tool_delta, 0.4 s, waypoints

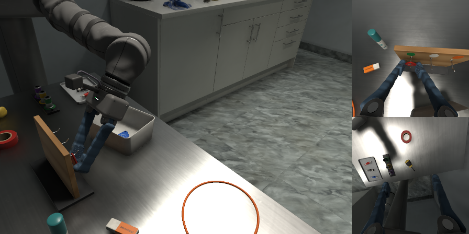R -547 219 708, 0 100 0, -78 0 -62, 124. L -194 409 430, -41 78 -47, -62 14 77, 29. Camera 483, 2 56 83, 100 -4 0

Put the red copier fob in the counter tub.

R500500500 L494499486498478502490
